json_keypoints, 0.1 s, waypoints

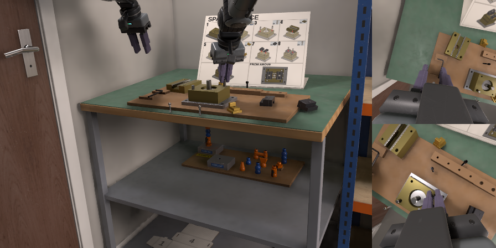R 275 -37 91, 34 30 -89, 66 -75 0, 9. L 258 270 181, 36 4 -93, 11 -99 0, 32. Base. Camera -798 -549 341, 80 50 -32, 51 -86 -6
{"right": {"points": [234.8, -73.0, 198.6, 266.1, -26.7, 91.4, 284.9, -48.1, 91.4]}, "left": {"points": [214.2, 264.7, 293.0, 260.8, 244.5, 181.3, 255.1, 295.8, 181.5]}, "base": [0.0, 0.0, 0.000]}

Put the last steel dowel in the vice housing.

{"right": {"points": [234.8, -73.0, 193.2, 268.8, -29.9, 86.1, 282.0, -45.0, 86.1]}, "left": {"points": [214.0, 264.9, 293.1, 260.7, 244.6, 181.4, 255.0, 295.9, 181.6]}, "base": [0.3, 0.0, -0.001]}
